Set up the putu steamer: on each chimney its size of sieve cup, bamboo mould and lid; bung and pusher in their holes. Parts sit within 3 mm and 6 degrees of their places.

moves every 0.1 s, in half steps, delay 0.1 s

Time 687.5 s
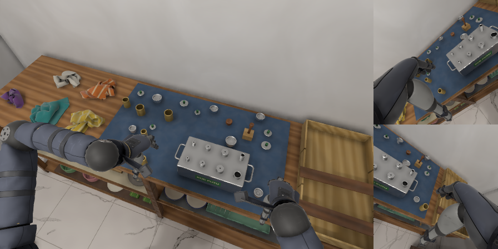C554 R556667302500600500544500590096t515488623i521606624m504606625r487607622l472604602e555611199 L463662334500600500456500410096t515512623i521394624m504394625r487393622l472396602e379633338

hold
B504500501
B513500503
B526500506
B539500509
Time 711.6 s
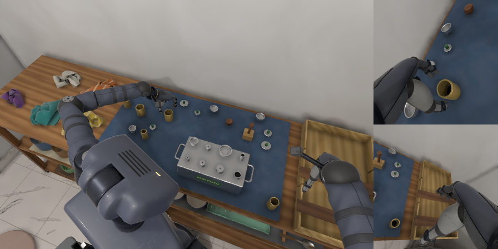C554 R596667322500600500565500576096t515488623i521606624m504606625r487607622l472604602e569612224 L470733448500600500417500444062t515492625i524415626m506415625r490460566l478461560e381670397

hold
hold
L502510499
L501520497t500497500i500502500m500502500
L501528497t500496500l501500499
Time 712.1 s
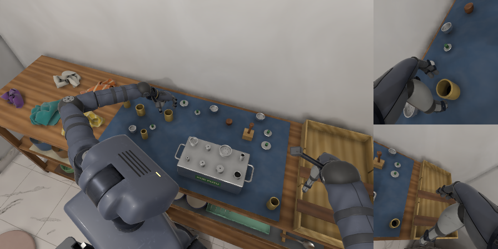C554 R596667322500600500565500576096t515488623i521606624m504606625r487607622l472604602e569612224 L470734448500600500417500444062t515492625i524415626m506415625r490460566l478461560e381670397

L502532499t500498500i500503500m500503500
L502526499t500496500i500505500m500505500
L500516500t500496500i500505500m500505500
L500508500i500505500m500505500
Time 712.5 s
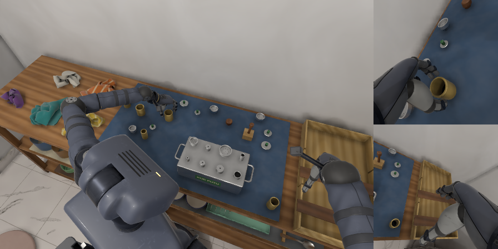C554 R596667322500600500565500576096t515488623i521606624m504606625r487607622l472604602e569612224 L470740447500600500417500444055t515489625i524418626m506418625r490460566l479461559e382672397

L500504500t500496500i500505500m500505500l500500501
L500504500t500496500i500505500m500505500
Lt500496500i500505500m500505500
Lt500501500i500501500m500505500
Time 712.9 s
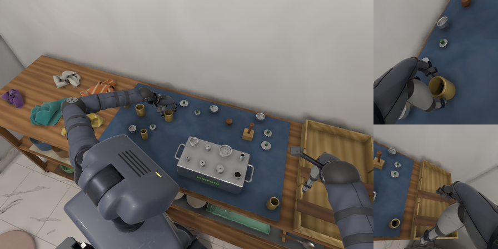C554 R596667322500600500565500576096t515488623i521606624m504606625r487607622l472604602e569612224 L470742447500600500417500444045t515484625i524424626m506425625r490460566l479461560e383672397

Lt500497499i499502499m500501499
Lt501491499i499504499m500503499r500500498l500499498
Lt501484497i499507499m500504498r500500497l501500497
L500498500t501484497m500506498l501500497
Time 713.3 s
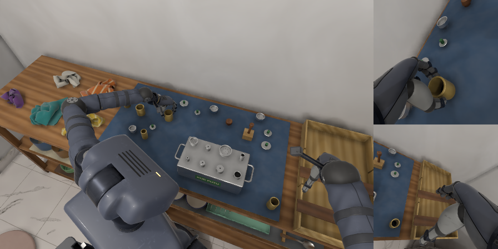C554 R596667322500600500565500576096t515488623i521606624m504606625r487607622l472604602e569612224 L470742447500600500417500444042t515483624i524426625m506426625r490460565l479461559e383673397

L500486500i499508499m500507499r500500497l501500497
L503468497t501486498i499509499r500500497
L512450487500502500500m500508498l500500498
L526440473500504500500r500500497l500500498
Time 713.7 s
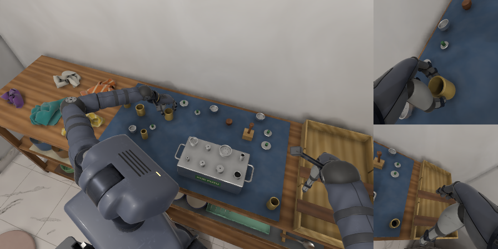C554 R596667322500600500565500576096t515488623i521606624m504606625r487607622l472604602e569612224 L471737447500600500417500444041t515482624i524426626m507427626r490460561l479461555e382672397

L543438454500506500500e509484507
L559438440500506500500m499506498r500499497l500499498e519488512
L567444432500508500500e530492517
L568452430500510500500
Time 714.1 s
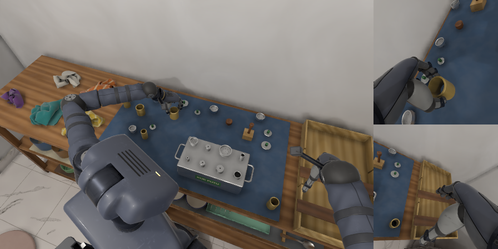C554 R596667322500600500565500576096t515488623i521606624m504606625r487607622l472604602e569611224 L481724436500600500415500448041t515483624i524426626m506427625r491460558l479460553e384669398

L570456429500510500500r499499499l500499499
L571460428500510500500
L573462426498510501500
L573464426498512501500t500485497r500499499l500499499
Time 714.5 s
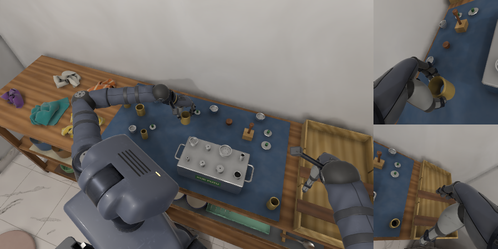C554 R596667322500600500565500576096t515488623i521606624m504606625r487607622l472604602e569611224 L497714420500600501411500454041t515483624i523426626m506427625r490459557l478459552e393669403

L572468424500512500500e570494521
L572470424500510500500e575492519
L574472423500510500500e583492516
L574476423499510498500e585494511
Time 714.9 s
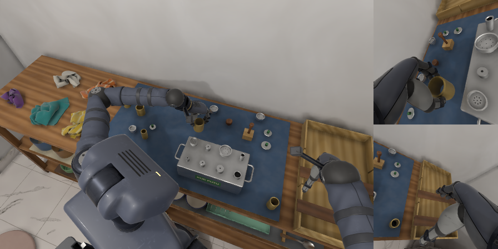C554 R596667322500600500565500576096t515488623i521606624m504606625r487607622l472604602e569611224 L513707404500600500408500462041t514483624i523426626m506427625r490458556l478458551e408668407

L574478423499510498500e588494506
L574482425500510500500e596492500
L571486428500508500500
L565492433500506500500
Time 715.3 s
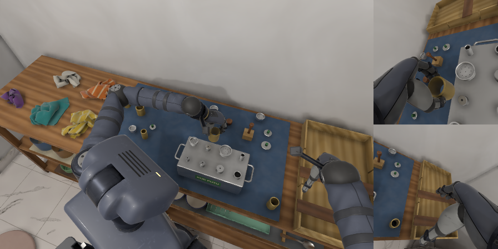C554 R596667322500600500565500576096t515488623i521606624m504606625r487607622l472604602e569612224 L529703387500600500405500469041t514483624i523426626m506427625r490458556l478458551e428666409

L551500447
L537508461499502498500
L521514477499502498500
L507516491
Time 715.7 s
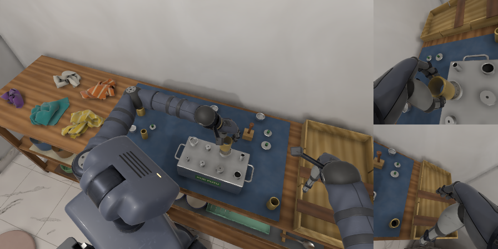C554 R596667322500600500565500576096t515488623i521606624m504606625r487607622l472604602e569612224 L539704376500600500404500471041t514483624i523426626m506427625r490458556l478458551e443667406

hold
L500502500
hold
hold
hold
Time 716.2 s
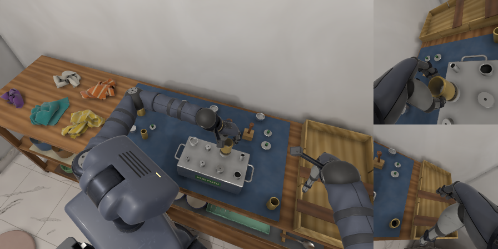C554 R596667322500600500565500576096t515488623i521606624m504606625r487607622l472604602e569612224 L540706376500600500404500471041t514483624i523426626m506427625r490458556l478458551e445668406

L499502498
L499506496
L499510496
L499512498
L500512500
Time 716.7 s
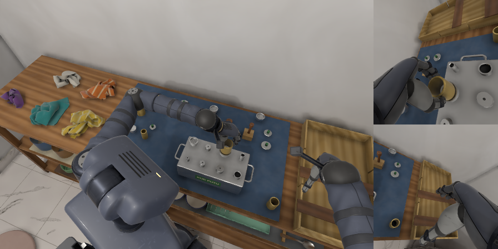C554 R596667322500600500565500576096t515488623i521606624m504606625r487607622l472604602e569612224 L540707375501600500404500471041t514483624i523426626m506427625r490458556l478458551e445669406

L500510500
L500510500
L500512500
L500510500
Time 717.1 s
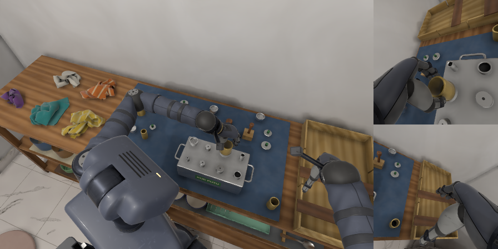C554 R596667322500600500565500576096t515488623i521606624m504606625r487607622l472604602e569612224 L540709375501600500404500472041t514483624i523426626m506427625r490458556l478458551e445670406

Lt502485498r500499499
hold
hold
Lt501492499i500505499m500503499
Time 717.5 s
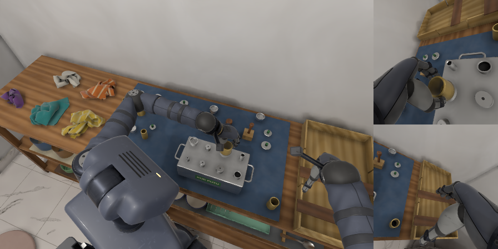C554 R596667322500600500565500576096t515488623i521606624m504606625r487607622l472604602e569612224 L540711375501600500404501472041t515483624i523426626m506427625r490457556l478458551e445671406

L500498500t500499500i500501500m500501500
L500496500t500501500i500499500m500499500
L500494500t500502500i500497500m500497500
L499484498t500503500i500496500m500496500
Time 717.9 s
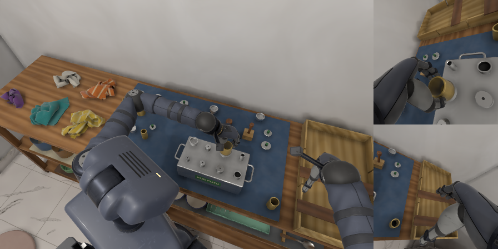C554 R596667322500600500565500576096t515488623i521606624m504606625r487607622l472604602e569612224 L540710375500600500404500471043t514484624i524425626m506426625r490457556l478458551e445671406

L499468498t500500499i500499500m500499500
L500448500t500507500i500492500m500492500r500502502l500501501e506468500
L500438506501500502500i500492500m500491500r500501504l501503503e504462500
Re500500500 L497456537501496502500r500503505l500501504e489472504
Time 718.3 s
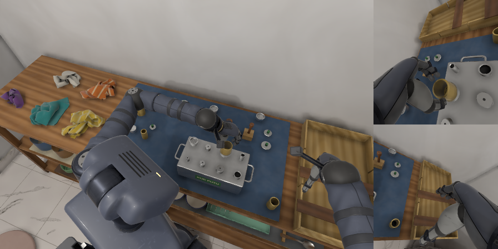C554 R596667322500600500565500576096t515488623i521606624m504606625r487607622l472604602e569612224 L540703375501600500404500471050t514487624i524422626m506423625r490458556l478458551e445667406

L495488572500492500500r500501506l500501503
L493512595500488500500t501500500l500500502
L492526599500486500500r500499503l500500503
L492538597500484500500r500500502
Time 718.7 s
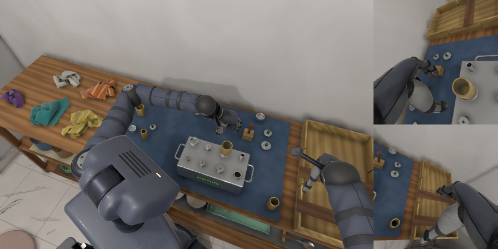C554 R596667322500600500565500576096t515488623i521606624m504606625r487607622l472604602e569612224 L539699389500600500406500466062t515492624i524415626m506415625r490460563l478460555e441664407

L495540596500482500500r500500502
L495542594500482500500r500500502l501500502
L495544594502482499500e487512500
L493546595502480499500
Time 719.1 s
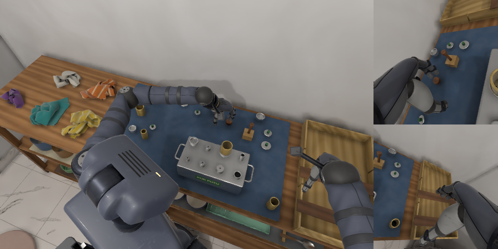C554 R596667322500600500565500576096t515488623i521606624m504606625r487607622l472604602e569612224 L538708410499600499411499455062t515492624i524415626m506415625r490460565l478460558e436669408

L493544595502478499500l500501501
L494548592500480500500
L496548591502482499500
L495550589502482499500
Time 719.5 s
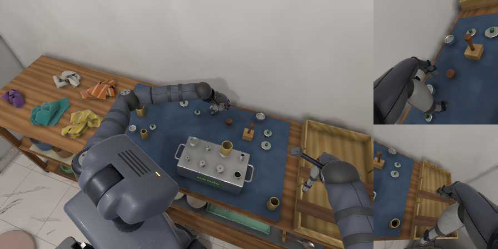C554 R596667322500600500565500576096t515488623i521606624m504606625r487607622l472604602e569611224 L536718431499600500419499442062t515492624i524415626m506415625r490460566l478461560e437672407

L494552588502482499500
L494552581502484499500
L496550570502488499500
L499544554502492499500
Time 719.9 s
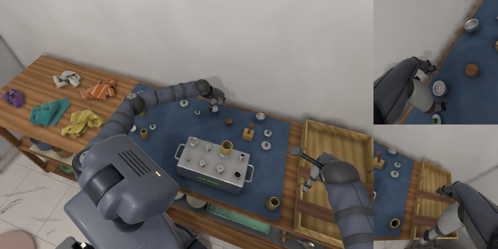C554 R596667322500600500565500576096t515488623i521606624m504606625r487607622l472604602e569611224 L535729450499600500427499432062t515492624i524415626m506415625r490460566l478461560e442677405

L499538537500494500500
L501528519
L500518506
L501510502
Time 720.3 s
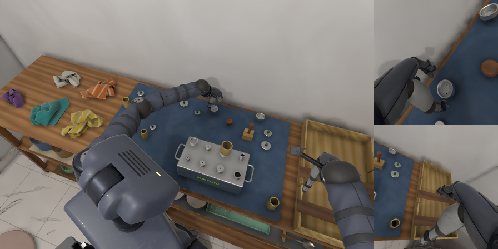C554 R596667322500600500565500576096t515488623i521606624m504606625r487607622l472604602e569611224 L534738459499600499430499428062t515492624i524415626m506415625r490460566l478461560e448680403

hold
hold
hold
hold
L499506498
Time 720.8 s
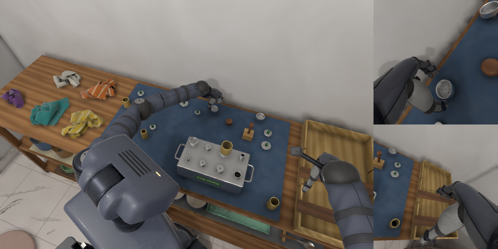C554 R596667322500600500565500576096t515488623i521606624m504606625r487607622l472604602e569611224 L535739459499600500430499428062t515492624i524415626m506415625r490460566l478461560e449681402

L501516497t500498500i500503500m500503500
L502526499t500495500i500501500m500502500
L503528501t500496500i500501500m500503500e506506493
L500522500t500495500i500504500m501505500
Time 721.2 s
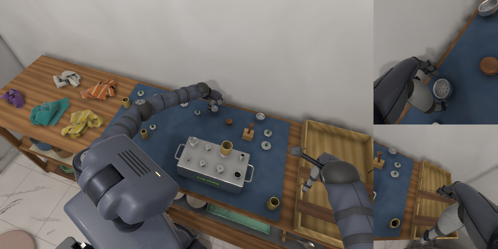C554 R596667322500600500565500576096t515488623i521606624m504606625r487607622l472604602e569611224 L535742459499600500430499428059t515490624i524416626m506416625r490460566l478461560e449682402

L500514500t500496500
Lt500496500i500504500m500505500
L500504500t500496500i500505500m500505500
L500504500t500496500i500505500m500505500
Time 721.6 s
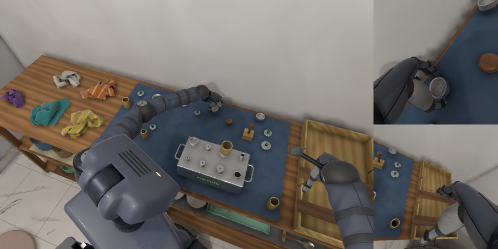C554 R596667322500600500565500576096t515488623i521606624m504606625r487607622l472604602e569611224 L535746459499600500430499428049t515485624i524420626m507421625r490460566l478461560e450683401

Li500506500m500505500
Lt499501500i500506500m499500500
Lt500498500i500502500m500501500
Lt500492499i500503499m500503499r500500499l501500499
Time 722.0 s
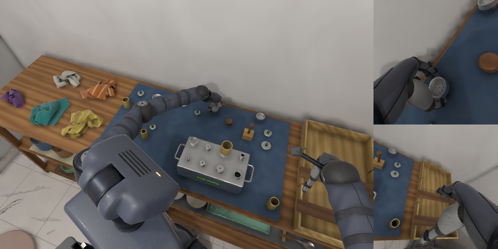C554 R596667322500600500565500576096t515488623i521606624m504606625r487607622l472604602e569611224 L535746459499600500430499428044t515484625i524425626m506425626r490460566l478461560e451683401

Lt501485497i499505498m500506498r500500497l501500497
L500498500t501484497i499506498m500507498
L499486498i499508499m500508498r500500497l501500497
L498472494r500500497l501499497
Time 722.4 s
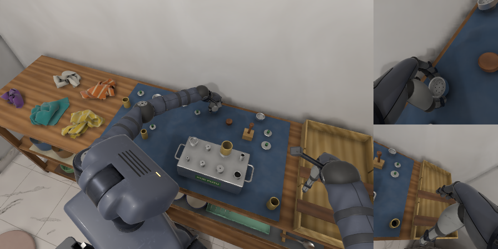C554 R596667322500600500565500576096t515488623i521606624m504606625r487607622l472604602e569611224 L535746459499600500430499428041t515482624i524426625m506425625r490460564l479461557e451683401

L493460477502506499500
L489454455499512498500r500500497l500500498
L484450434499518498500r500500497l500500498
L481450420500524500500e434478518
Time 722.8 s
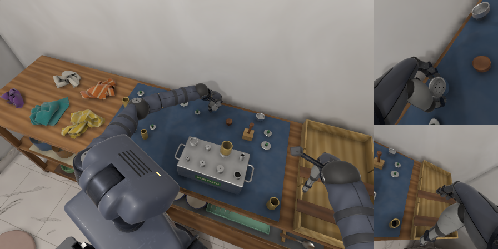C554 R596667322500600500565500576096t515488623i521606624m504606625r487607622l472604602e569611224 L534739454500600500427500431041t515482624i524426626m506425625r491460560l479460554e443681404

L480452412498528501500e439476514
L481454409498530501500r499499498l500499499
L481456409498532501500
L482456411498534501500
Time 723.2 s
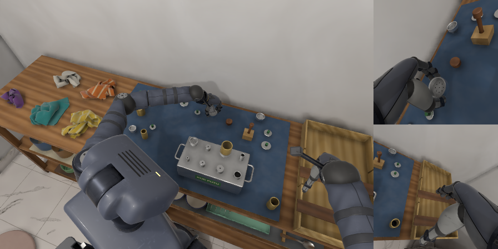C554 R596667322500600500565500576096t515488623i521606624m504606625r487607622l472604602e569611224 L530728435500600501415501447041t515482624i524426626m506426625r490460558l479460553e430676407

L480460413498536501500r500499499l500499499
L480464413498536501500
L480466413498536501500e477482502
L483466415498536501500r500498499
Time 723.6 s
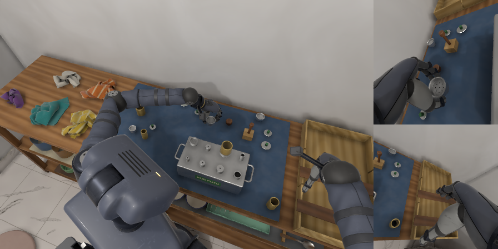C554 R596667322500600500565500576096t515488623i521606624m504606625r487607622l472604602e569611224 L525720416500600501404500470041t515482624i524426626m506425625r490459557l478459551e422674408

L482466413498534501500
L482470411498534501500
L481470409500534500500
L479472405500534500500
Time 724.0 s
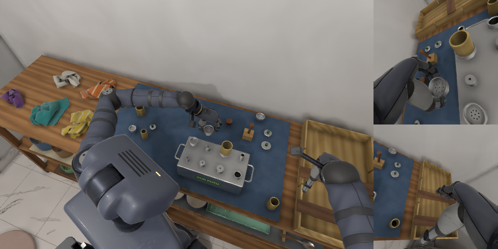C554 R596667322500600500565500576096t515488623i521606624m504606625r487607622l472604602e569611224 L521713397500600501400500496041t515482624i524426626m506425625r490457556l478458551e418671408

L479478403498534501500
L479484403498530501500e507490502
L481494409498526501500t502485497
L482506419498520501500
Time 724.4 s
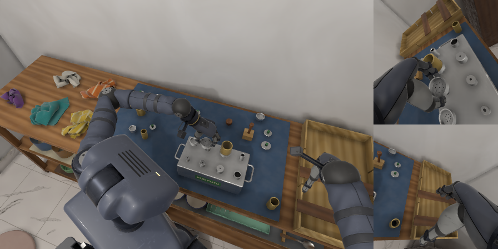C554 R596667322500600500565500576096t515488623i521606624m504606625r487607622l472604602e569611224 L516708376500600501402500520041t515482624i524426626m506425625r490457556l478458551e418669408

L488520438498516501500
L492530460498510501500
L496528482500506500500
L499520496
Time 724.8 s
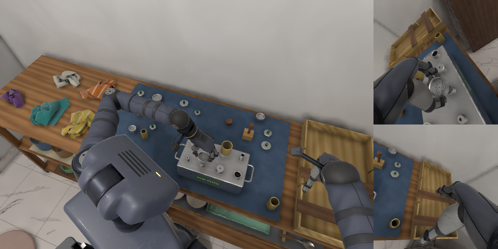C554 R596667322500600500565500576096t515488623i521606624m504606625r487607622l472604602e569611224 L514711362500600500405500532041t516482624i524426626m506426625r490457556l478458551e421672408

L499510498
hold
L500500500
hold
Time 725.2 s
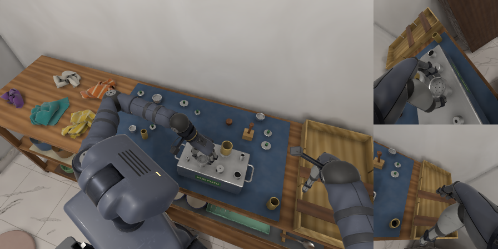C554 R596667322500600500565500576096t515488623i521606624m504606625r487607622l472604602e569611224 L513714362500600501406500533041t516482624i524426626m506426625r490457556l478458551e421673408

hold
L499502503
L499504503
L499508503
L501510502
L500512500
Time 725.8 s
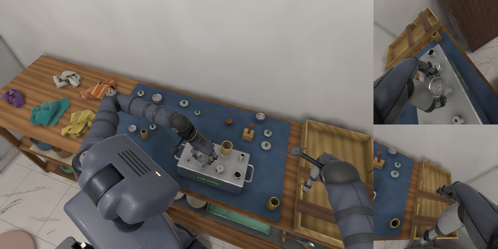C554 R596667322500600500565500576096t515488623i521606624m504606625r487607622l472604602e569611224 L513715362500600501406500533041t516482624i524426626m506426625r490457556l478458551e420674408

L500512500
L500512500
L500510500
L500510500
